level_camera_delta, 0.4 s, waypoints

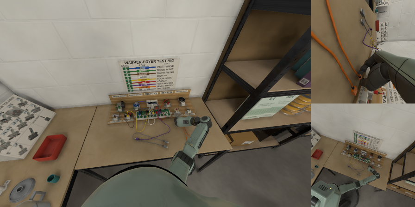R 202 784 543, -15 69 71, -98 -2 -18, 0, tips 13 45 147, 30 69 150, 8 53 83, -13 48 74. Base. Head -17 46. Camera 1628, 0 72 70, 100 0 0

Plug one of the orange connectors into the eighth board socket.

R500501501499501499500t509522492i497476489m500500495r500501496 B500500500
